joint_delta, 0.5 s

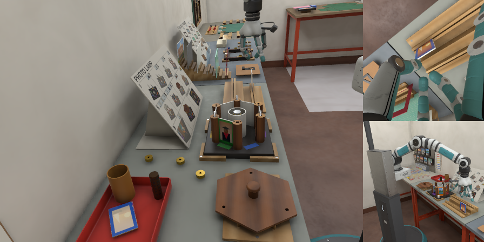R joints 82 58 59 0 63 -64, 160 -694 171, 0 0 -100, 95 -31 1, 21, tips 0 -19 147, 109 -35 132, 11 15 147, -11 15 147, -113 -37 129. Torso joints 749. Base. Camera 609 387 502, -8 -87 -48, -98 15 -12

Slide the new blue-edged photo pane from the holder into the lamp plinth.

R501513487499506511499t500500500i504499496m500499500r500500500l500500500 B500500500
